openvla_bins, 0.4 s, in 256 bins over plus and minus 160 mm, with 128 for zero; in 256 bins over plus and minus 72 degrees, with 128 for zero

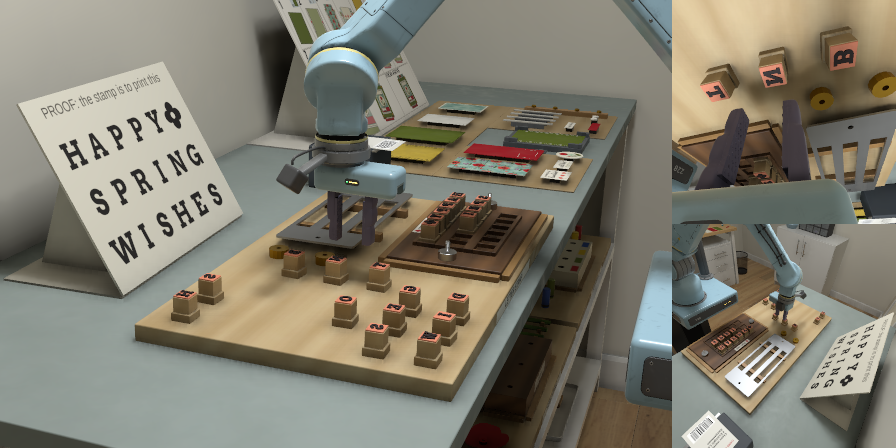R 5 7 1225, -1 95 31, -90 -15 41, 32. Camera 1287, 2 -95 -31

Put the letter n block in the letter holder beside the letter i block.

117 138 121 128 128 128 114
